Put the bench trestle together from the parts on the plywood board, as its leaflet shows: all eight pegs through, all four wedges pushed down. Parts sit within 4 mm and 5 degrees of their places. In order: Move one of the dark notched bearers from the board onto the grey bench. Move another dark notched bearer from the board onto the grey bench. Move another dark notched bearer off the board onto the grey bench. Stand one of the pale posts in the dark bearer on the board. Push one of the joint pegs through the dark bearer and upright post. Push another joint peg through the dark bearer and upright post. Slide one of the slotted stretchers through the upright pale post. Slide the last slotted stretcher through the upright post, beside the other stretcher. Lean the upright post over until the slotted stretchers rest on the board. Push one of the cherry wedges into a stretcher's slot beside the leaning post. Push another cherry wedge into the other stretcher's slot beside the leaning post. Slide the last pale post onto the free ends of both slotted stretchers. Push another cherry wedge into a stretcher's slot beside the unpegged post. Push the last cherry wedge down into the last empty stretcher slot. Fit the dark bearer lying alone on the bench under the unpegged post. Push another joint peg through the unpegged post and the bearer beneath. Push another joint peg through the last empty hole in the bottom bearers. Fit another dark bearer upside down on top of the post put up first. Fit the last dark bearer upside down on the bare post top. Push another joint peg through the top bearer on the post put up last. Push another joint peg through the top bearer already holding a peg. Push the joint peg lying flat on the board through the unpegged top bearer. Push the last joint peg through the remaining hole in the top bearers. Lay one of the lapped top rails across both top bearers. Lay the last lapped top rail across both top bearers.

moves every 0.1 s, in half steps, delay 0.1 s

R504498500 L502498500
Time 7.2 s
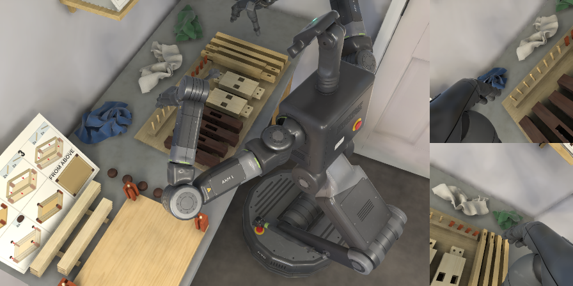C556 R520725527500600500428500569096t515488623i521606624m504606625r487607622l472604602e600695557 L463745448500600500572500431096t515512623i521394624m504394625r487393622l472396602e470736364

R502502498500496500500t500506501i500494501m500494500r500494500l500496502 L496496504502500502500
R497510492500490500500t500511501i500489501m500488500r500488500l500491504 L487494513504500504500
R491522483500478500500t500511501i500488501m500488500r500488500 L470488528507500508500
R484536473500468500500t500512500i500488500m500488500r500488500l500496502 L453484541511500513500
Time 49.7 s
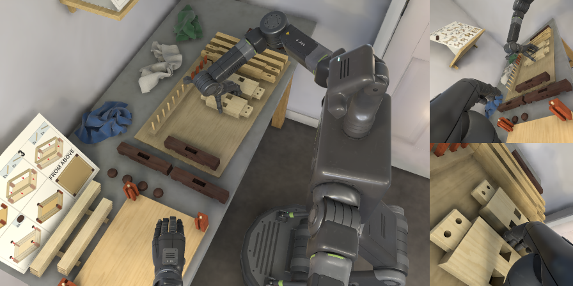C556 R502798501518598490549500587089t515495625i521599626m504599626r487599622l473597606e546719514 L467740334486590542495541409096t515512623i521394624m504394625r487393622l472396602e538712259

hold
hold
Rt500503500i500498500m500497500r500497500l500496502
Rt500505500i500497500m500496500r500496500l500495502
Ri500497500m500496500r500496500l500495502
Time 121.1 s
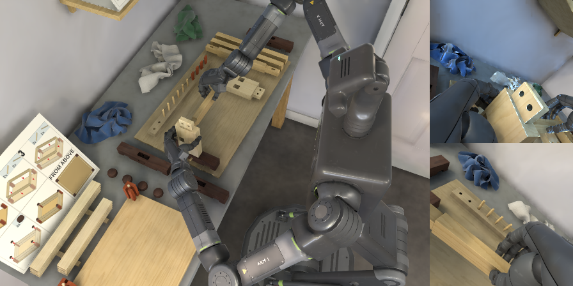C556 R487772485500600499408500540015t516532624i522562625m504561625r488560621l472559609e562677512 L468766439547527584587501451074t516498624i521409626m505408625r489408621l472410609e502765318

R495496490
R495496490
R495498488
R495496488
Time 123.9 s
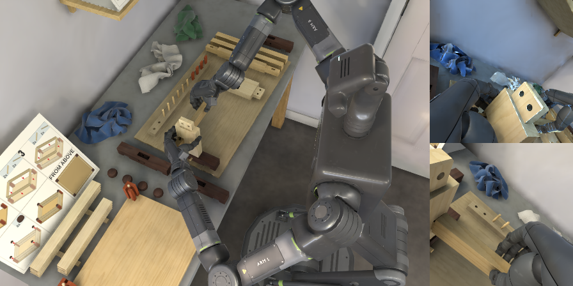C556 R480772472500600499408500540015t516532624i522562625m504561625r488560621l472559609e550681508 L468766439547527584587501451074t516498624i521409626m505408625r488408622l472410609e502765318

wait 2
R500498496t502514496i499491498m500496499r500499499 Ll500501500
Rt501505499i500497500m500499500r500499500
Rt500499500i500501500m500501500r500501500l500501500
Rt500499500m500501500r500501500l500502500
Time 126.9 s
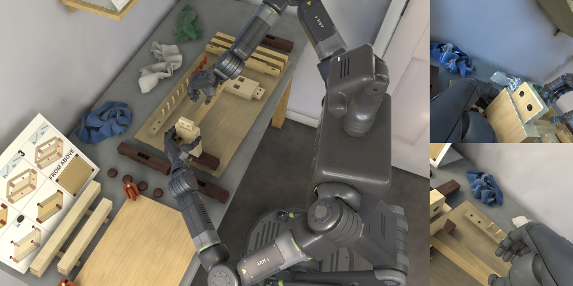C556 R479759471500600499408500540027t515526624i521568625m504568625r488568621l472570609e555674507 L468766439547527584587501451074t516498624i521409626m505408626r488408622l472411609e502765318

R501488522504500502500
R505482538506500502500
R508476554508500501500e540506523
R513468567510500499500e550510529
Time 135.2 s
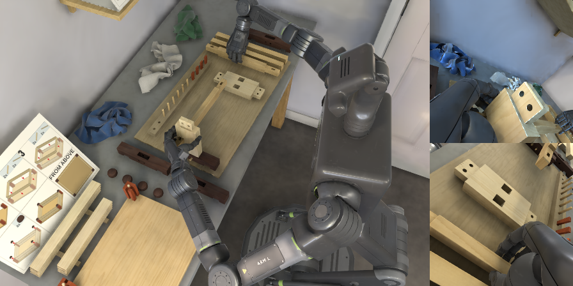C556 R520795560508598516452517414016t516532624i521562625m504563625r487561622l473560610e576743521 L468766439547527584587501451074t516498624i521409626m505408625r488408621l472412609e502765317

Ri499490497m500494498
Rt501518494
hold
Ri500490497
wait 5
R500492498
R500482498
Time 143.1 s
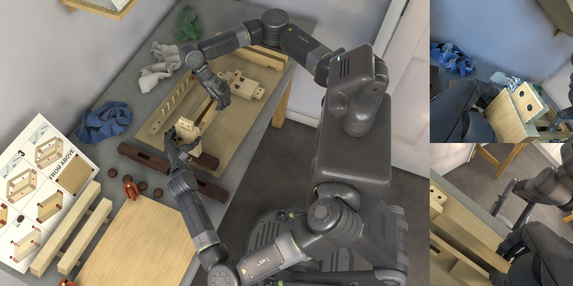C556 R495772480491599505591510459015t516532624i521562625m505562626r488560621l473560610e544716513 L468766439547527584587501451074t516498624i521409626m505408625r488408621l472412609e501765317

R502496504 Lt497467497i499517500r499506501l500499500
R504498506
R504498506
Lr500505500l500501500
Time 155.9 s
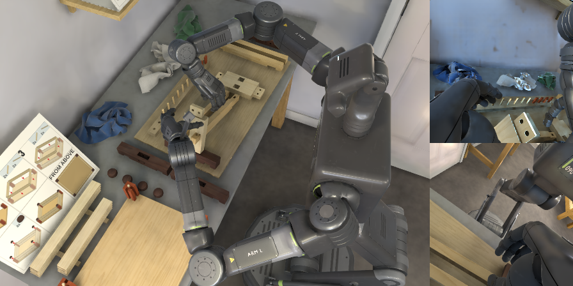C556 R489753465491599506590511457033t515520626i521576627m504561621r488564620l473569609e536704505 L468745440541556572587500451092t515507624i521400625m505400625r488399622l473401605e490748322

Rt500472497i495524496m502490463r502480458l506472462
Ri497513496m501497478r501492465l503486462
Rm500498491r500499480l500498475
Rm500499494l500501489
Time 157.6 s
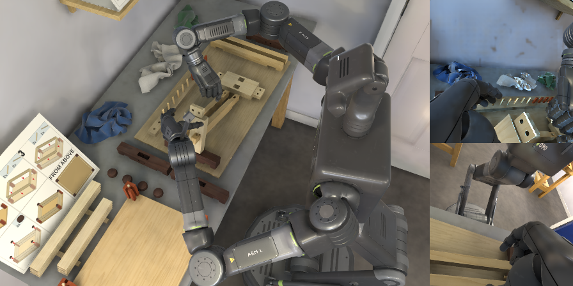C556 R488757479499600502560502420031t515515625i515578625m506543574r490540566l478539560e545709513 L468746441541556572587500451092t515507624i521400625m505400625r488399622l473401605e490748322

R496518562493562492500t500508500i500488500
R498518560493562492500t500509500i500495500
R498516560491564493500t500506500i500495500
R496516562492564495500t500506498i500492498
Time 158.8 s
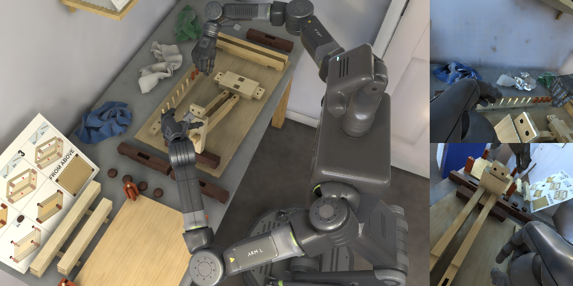C556 R485769516504598480438487422004t515533623i516560624m506543574r490540565l479539559e569716524 L469746441541556572587500451092t515507624i521400625m505400625r488399622l473401605e489748322

R498516560494562494500
R498516560494562494500
R498518560493564492500e532498506
R500518560493564492500e526494506
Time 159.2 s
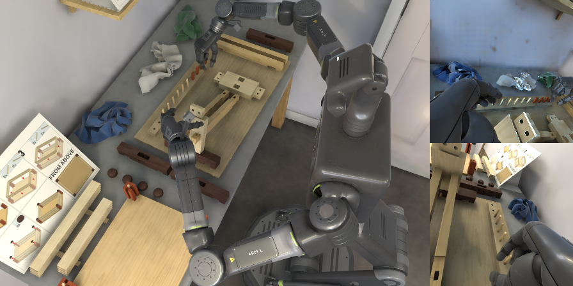C556 R484772528499597474411488456008t515530624i515563626m506543574r490540566l478539559e576717526 L469745441541556572587500451092t515507624i521400625m505400625r488399622l473401605e490748322

R500516560493562492500
R500516560494562494500
R498518560493564492500
R500518558493562492500
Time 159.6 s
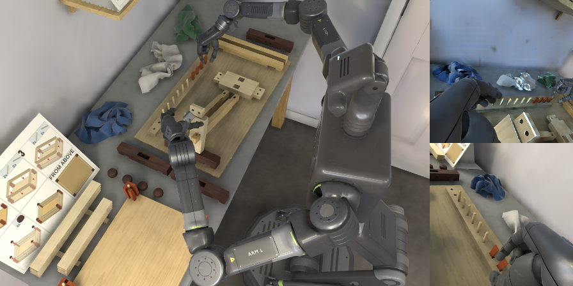C556 R483776540493595470400492498008t515530624i515563626m506543574r490540566l478539559e580716527 L469746441541556572587500451092t515507624i521400625m505400625r488399622l473401605e490748322

R498514558493562492500
R500514556494560494500
R498512552494556494500e496488498
R499510542494548494500e490488499
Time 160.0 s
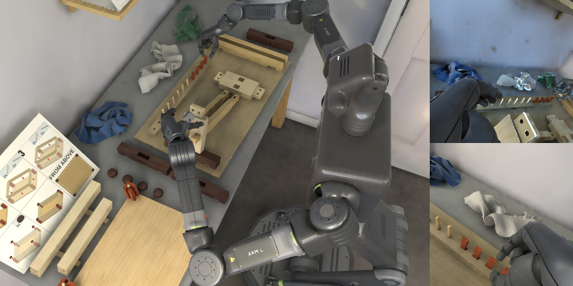C556 R483780552485594470408498539008t515530624i515563626m506543574r490540566l478539559e581715527 L469746441541556572587500451092t515507624i521400625m505400625r488399622l473401605e490748322

R498506530496534496500e486490499
R501502518500522498500
R502500506
hold
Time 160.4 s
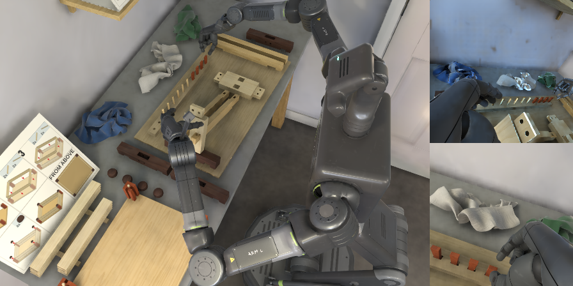C556 R482782558481594471418501557008t515530624i515563626m506543574r490540566l478539559e579714526 L468746441541556572587500451092t515507624i521400625m505400625r488399622l473401605e490748322

R502498498500500500500
hold
hold
hold
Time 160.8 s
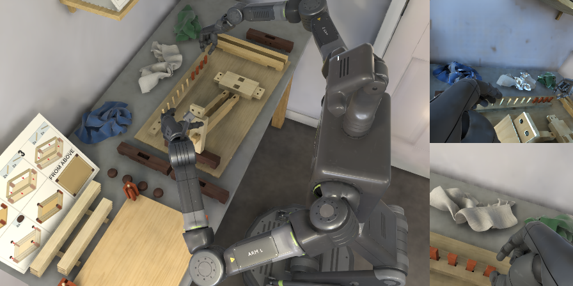C556 R482782558481594471418501558008t515530624i515563626m506543574r490540566l478539559e579714526 L469746441541556572587500451092t515507624i521400625m505400625r488399622l473401605e490748322

hold
R502496496
hold
R502496496
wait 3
R502502498
R502510498
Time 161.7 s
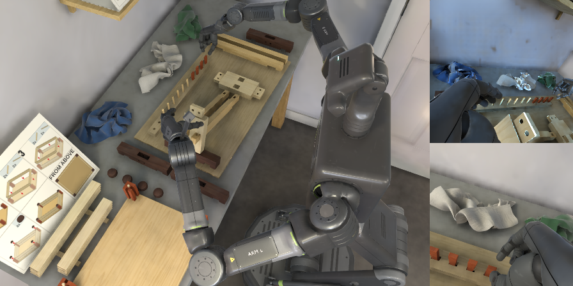C556 R482782558481594471418501558008t515530624i515563626m506543574r490540566l478539559e579714526 L469746441541556572587500451092t515507624i521400625m505400625r488399622l473401605e490748322

R500522496
R500526496498500500500
R500526496
R500518498
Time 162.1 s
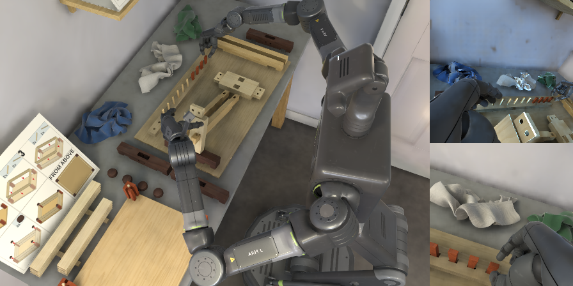C556 R482788558481594470418502558008t515530624i515563626m506543574r490540566l478539559e578716526 L468746441541556572587500451092t515507624i521400625m505400625r488399622l473401605e490748322

hold
hold
hold
Rt500502501i500496500
Rt501504501i501494500
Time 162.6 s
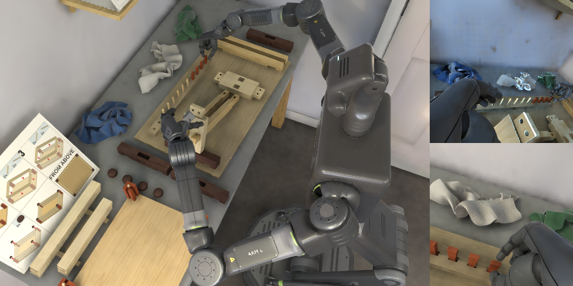C556 R482789558481594470418502558007t515531624i515562626m506543574r490540566l478539559e577717526 L469745441541556572587500451092t515507624i521400625m505400625r488399622l473401605e490748322

Rt500505500i501493500
Rt500507500i501493500
Rt500506500i501493500
hold
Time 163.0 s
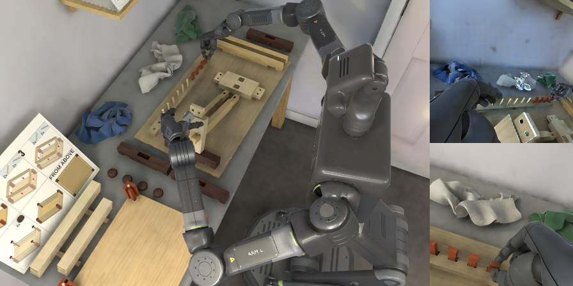C556 R482789558481594470418502558000t515536625i516555627m506543574r490540566l478539559e577717526 L469746441541556572587500451092t515507624i521400625m505400625r488399622l473401605e490748322

Rt501504498i501493498
Rt501510496i501491496m500500497r500500497l501500498
Rt501513495i501490496
Ri501491496m500500497r500500497l501500497
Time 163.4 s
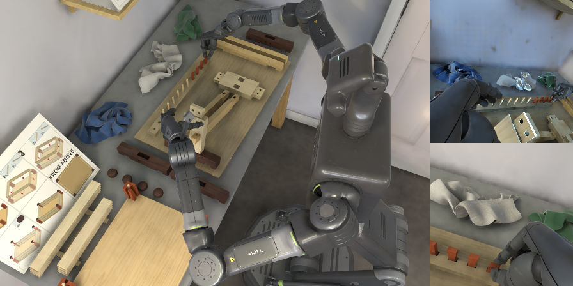C556 R482789558481594470418502558000t515535625i517552626m506543571r490540563l479539558e577717526 L468746441541556572587500451092t515507624i521400625m505400625r488399622l473401605e490748322

Rt501512496i501492497m500500497r500500497
Ri501493497m500500497l501500498
Rm500500497r500500497l500500498
hold
R504494496i501493497m500500497r500501497l500500498 L501496492498500504500
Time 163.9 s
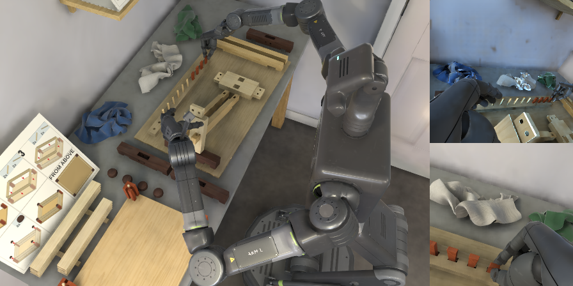C556 R482789558481594470418502558000t515535625i517552626m506543567r490540560l479539555e577717526 L468746441541556572587500451092t515507624i521400625m505400625r488399622l473401605e490748322

R504488496 L499496480497502508500
R504478498t502512496m500500497r500501498l500501498 L497492460491504519500e496476470
R502466498 L494488438484508529500
R500450496 L492484416479510540500
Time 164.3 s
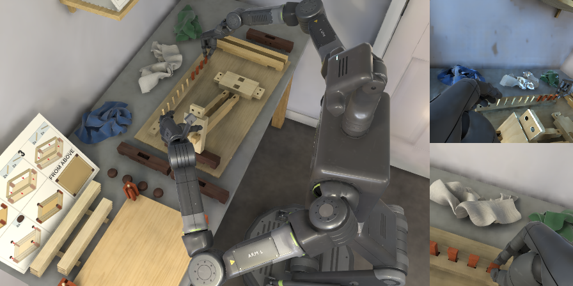C556 R482786558481594470418502558000t515535625i517552626m506543564r490541557l478540552e578716526 L467745434536564568585507448092t515507624i521400625m505400625r488399622l473401605e489744316

R496444494502498500500i501493497m500501499r500501499l500501499 L489484404475512544500
R485434491502492500500 L487484399471512548500
R473420488504486500500 L487484395469514552500
R459402481506478500500i501494497m500501499r499501499l500501499e468472494 L489484395471514552500
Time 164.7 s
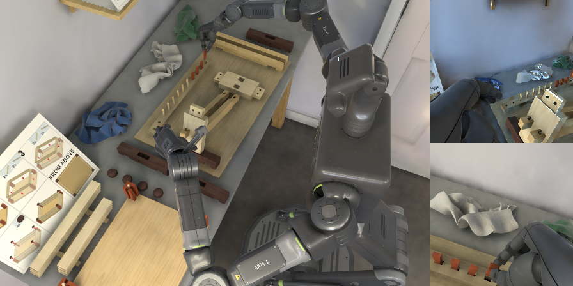C556 R479774557482594471416501554000t515535625i517551625m506544563r490542557l478541552e578712526 L464743414516584551576523439092t515507624i521400625m505400625r488399622l473401605e492736302

R446386476508470501500e449464489 L489484395471514550500
R440380470508464501500 L489486399473512548500
R441388464508462501500 L492490408475510544500
R449408453510458501500 L495492428480508535500
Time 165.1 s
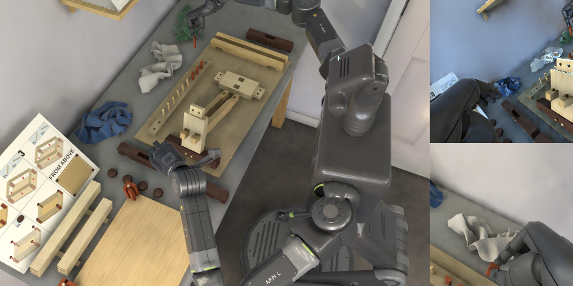C556 R469753552488595473406498534000t515535625i517551625m506545562r490542556l478542551e567706523 L461741394490593535561533428092t515507624i521400625m505400625r488399622l473401605e499729287

R460430443512452501500 L496494448484506525500
R473456428514446501500 L498496470491504513500
R482478417514442501500e475490490
R488492409516440501500e479494487 L502496496
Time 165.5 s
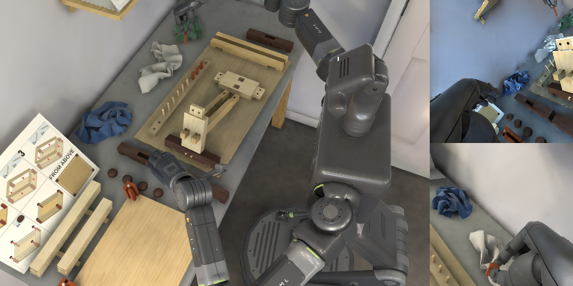C556 R462743539496598479400496499000t515535625i517551625m506545562r490542556l478542551e558703520 L460740387480594528555534424092t515507624i521400625m505400625r488399622l473401605e503727282

R492496406516440501500e479492489 L502498498500500500500
R491498404516440501500
R491494404514438501500
R491498404514438501500
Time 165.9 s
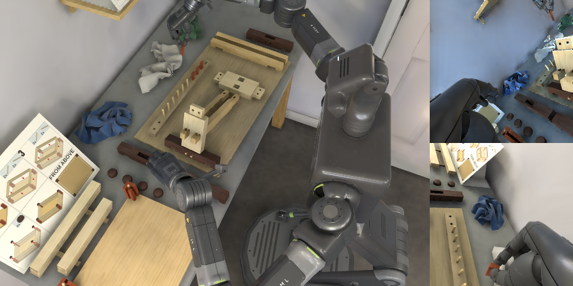C556 R461743521502599490409498458000t515535625i517551625m506545562r490542556l478542551e554702518 L460740387480594528555534424092t515507624i521400625m505400625r488399622l473401605e503727282

R491498404514438501500
R491498404516438501500e458492475
R494496406516440501500e458486469
R493496404514440501500e454486467
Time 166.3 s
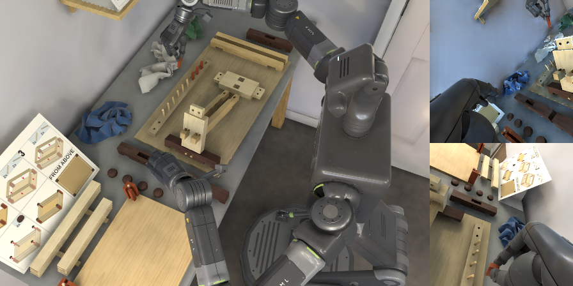C556 R459743503503600502435503424000t515535625i517551625m506545562r490542556l478542551e546701513 L460740387480594528555534424092t515507624i521400625m505400625r488399622l473401605e503726282

R493498404514438499500
R494498406516438501500
R494498406516440501500
R496498406514440501500
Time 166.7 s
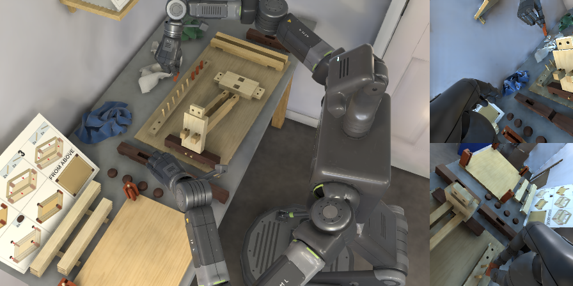C556 R457743485500599513471512405000t515535625i517551625m506545562r490542556l478542551e537699506 L460740387480594528555534424092t515507624i521400625m505400625r488399622l473401605e503727282

R496498406514438499500e450488443
R496498408514438501500e450484441
R494496408516440501500
R502500410516440501500
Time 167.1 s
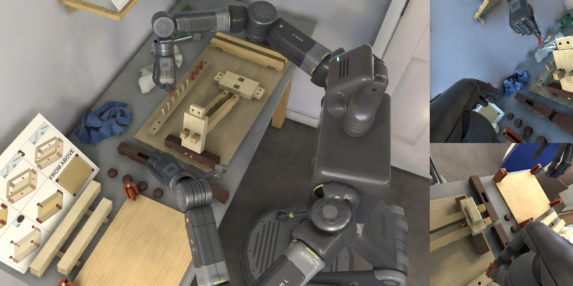C556 R456743467492597522512522403000t515535625i517551625m506545562r490542556l478542551e527697495 L460741387480594528555534424092t515507624i521400625m505400625r488399622l473401605e503727282

R514506413516440501500t503513496i501494498r500501500
R534516417514438501500
R555524426514440501500e495494490
R566532439512446501500e504494504
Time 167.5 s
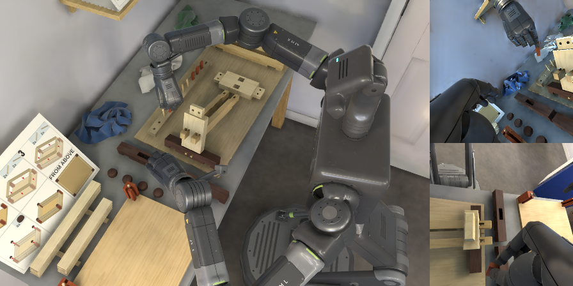C556 R460746451481595526549532419000t515535625i517551625m506545562r490543556l478542551e523696488 L460740386480594528555534424092t515507624i521400625m505400625r488399622l473401605e503727282

R567538455510456501500
R552540474508468499500
R532536492504482500500
R514530503502492498500
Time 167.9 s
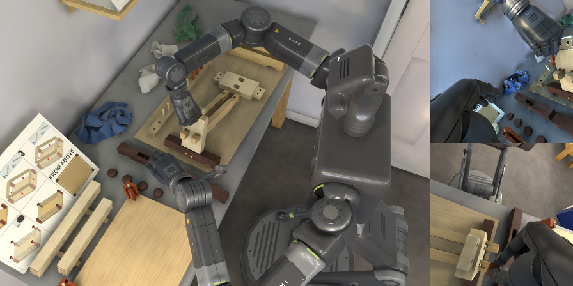C556 R470753444474593527567537436000t515535625i517551625m506545562r490543556l478542551e524697490 L460740386480594528555534424092t515507624i521400625m505400625r488399622l473401605e503727282

R504522506
R502510504
R502502502
hold
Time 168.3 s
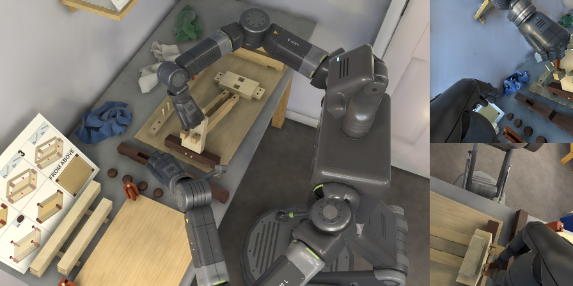C556 R471756445474593527568537436000t515535625i517551625m506545562r490543556l478542551e524699491 L460740387480594528555534424092t515507624i521400625m505400625r488399622l473401605e503727282

hold
hold
R502498502
R502498504 L502498504
R502498506
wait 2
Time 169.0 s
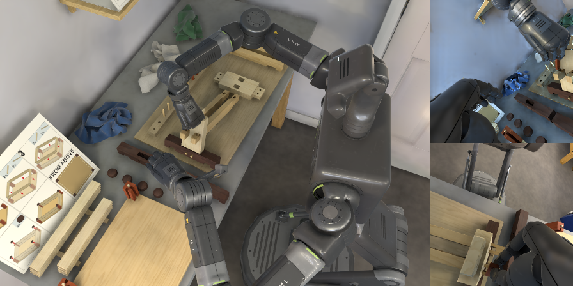C556 R471756446474593527568537436000t516535625i517551625m506545562r490543556l478542551e524699491 L460741387480594528555534424092t515507624i521400625m505400625r488399622l473401605e503727283

hold
R504500500500500502500
R506502502500502504500
R510506503500502506500
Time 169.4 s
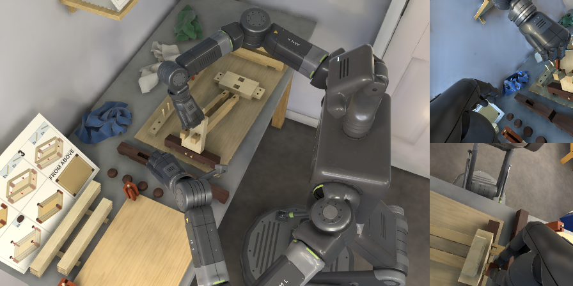C556 R471757445474593527567538436000t516535625i517552626m506545562r490543556l478542551e525699492 L460741387480594528555534424092t515507624i521400625m505400625r488399622l473401605e503727283

R512506503500504506500
R512508501500504506500
R510506499
R508504499
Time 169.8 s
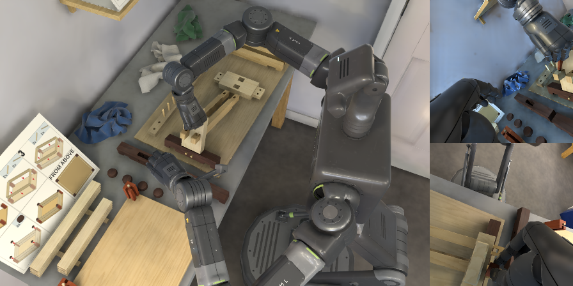C556 R472758446471592528564540435000t516535625i517552626m506545562r490543556l478542551e526699494 L460740387480594528555534424092t515507624i521400625m505400625r488399622l473401605e503727283

R504500500498498496500
R502498500495496492500
R496496504493494484500
R493494509489492479500e483510479
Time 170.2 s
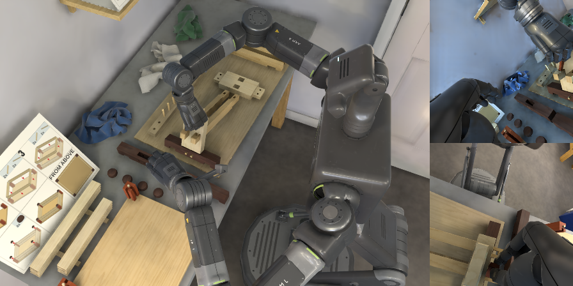C556 R473759446475594525568535435000t516535625i517552626m506545562r490543556l478542551e526700493 L460740387480594528555534424092t515507624i521400625m505400625r488399622l473401605e503727283

R489494511486490477500e478512473
R489496511486490477500e476514470
R489498509486490475500 L504496502
R489498509486490475500
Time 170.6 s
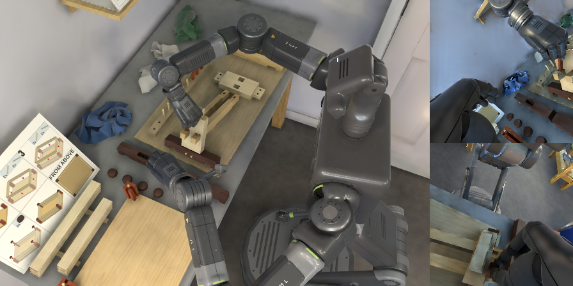C556 R470758447490598515576517438000t516535625i517552626m506545562r490543556l478542551e521703488 L460740387480594528555534424092t515507624i521400625m505400625r488399622l473401605e503727283

R489500509486490477500
R490502507487492485500
R494506506490496495500t501514496
R498508504490498501500
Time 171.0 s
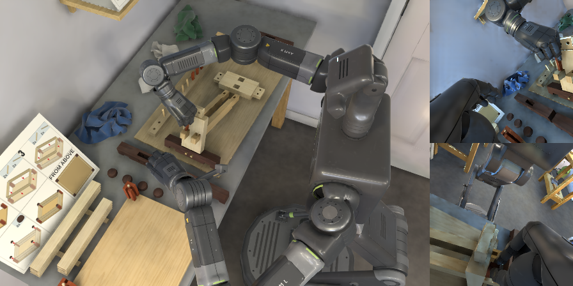C556 R468759448500600506581503441000t516535625i517552626m506545562r490543556l478542551e517707482 L460740387480594528555534424092t515507624i521400625m505400625r488399622l473401605e503727283

R500508504490500505500
R502510502492500505500
R502510500492500505500
R500510498494500504500
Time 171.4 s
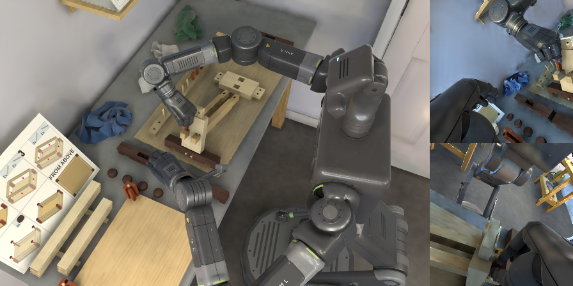C556 R468761448498600500581502441000t515536625i516553626m506545562r490543556l478542551e518709484 L460740387480594528555534424092t515507624i521400625m505400625r488399622l473401605e503727283

R500508500
R500508498
R502510498
R500510496502500500500
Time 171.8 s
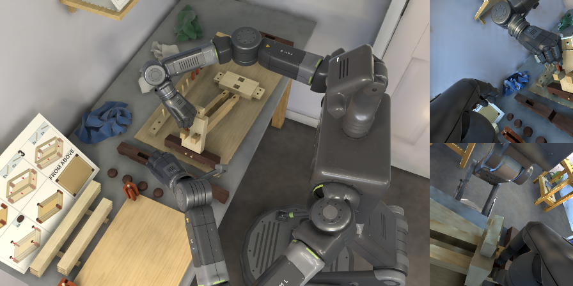C556 R468763447497600498581502441000t515536625i516553626m506545562r490543556l478542551e518711484 L460740387480594528555534424092t515507624i521400625m505400625r488399622l473401605e503727283

R500510496506500498500
R500508496508500495500
R500508496
R502504498504500498500
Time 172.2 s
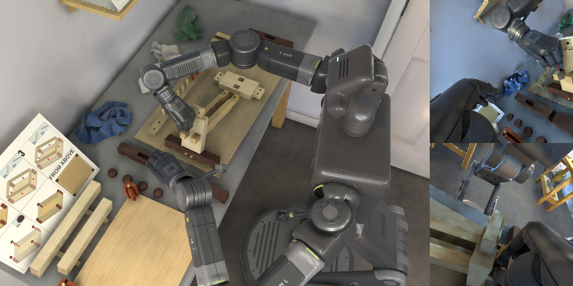C556 R467765447499600502581502441000t515536625i516553626m506545562r490543556l478542551e517712481 L460740387480594528555534424092t515507624i521400625m505400625r488399622l473401605e503727283

R502502500
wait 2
Rt502512496i501494498
Rt501506498i501497499
Rt500499500i500501500
